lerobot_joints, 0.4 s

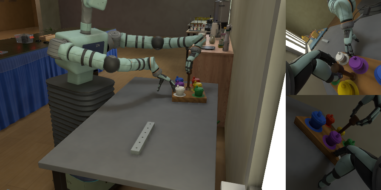R joints 93 -1 -77 62 64 -73 84, 517 223 43, 3 1 -100, 88 47 3, 81, tips 13 -10 103, 18 89 104, 3 90 105. L joints 80 54 -40 41 145 -119 -41, 621 331 164, 0 -1 -100, -6 100 -1, 27, tips 15 -19 105, 20 -59 105, 5 -58 105. Torso joints 185. Base. Camera 1241 -1113 575, -52 78 -35, 83 56 0
{"right_j1.pos": 92.6, "right_j2.pos": -1.2, "right_j3.pos": -76.9, "right_j4.pos": 61.5, "right_j5.pos": 63.8, "right_j6.pos": -73.3, "right_j7.pos": 83.9, "right_grip.pos": 100, "right_thumb_x.pos": 12.7, "right_thumb_y.pos": -10.4, "right_thumb_z.pos": 103.3, "right_index_x.pos": 17.8, "right_index_y.pos": 89.1, "right_index_z.pos": 104.3, "right_middle_x.pos": 3.5, "right_middle_y.pos": 90.0, "right_middle_z.pos": 105.4, "left_j1.pos": 79.8, "left_j2.pos": 53.9, "left_j3.pos": -39.6, "left_j4.pos": 40.9, "left_j5.pos": 145.4, "left_j6.pos": -118.5, "left_j7.pos": -41.3, "left_grip.pos": 34, "left_thumb_x.pos": 14.6, "left_thumb_y.pos": -19.1, "left_thumb_z.pos": 104.6, "left_index_x.pos": 19.9, "left_index_y.pos": -59.2, "left_index_z.pos": 105.4, "left_middle_x.pos": 5.1, "left_middle_y.pos": -58.4, "left_middle_z.pos": 105.3, "t1.pos": 185.1, "forward.pos": 0.0, "left.pos": 0.0, "turn_left.pos": 0.0}

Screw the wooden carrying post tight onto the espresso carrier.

{"right_j1.pos": 92.5, "right_j2.pos": -2.0, "right_j3.pos": -76.6, "right_j4.pos": 59.3, "right_j5.pos": 65.6, "right_j6.pos": -73.1, "right_j7.pos": 81.9, "right_grip.pos": 100, "right_thumb_x.pos": 12.6, "right_thumb_y.pos": -10.3, "right_thumb_z.pos": 103.3, "right_index_x.pos": 17.8, "right_index_y.pos": 89.0, "right_index_z.pos": 104.3, "right_middle_x.pos": 3.5, "right_middle_y.pos": 88.0, "right_middle_z.pos": 106.4, "left_j1.pos": 74.0, "left_j2.pos": 59.8, "left_j3.pos": -38.6, "left_j4.pos": 54.8, "left_j5.pos": 138.0, "left_j6.pos": -103.2, "left_j7.pos": -31.3, "left_grip.pos": 48, "left_thumb_x.pos": 14.6, "left_thumb_y.pos": -12.1, "left_thumb_z.pos": 104.6, "left_index_x.pos": 19.7, "left_index_y.pos": -66.7, "left_index_z.pos": 105.5, "left_middle_x.pos": 5.1, "left_middle_y.pos": -65.5, "left_middle_z.pos": 105.4, "t1.pos": 184.6, "forward.pos": 0.0, "left.pos": 0.1, "turn_left.pos": 0.0}
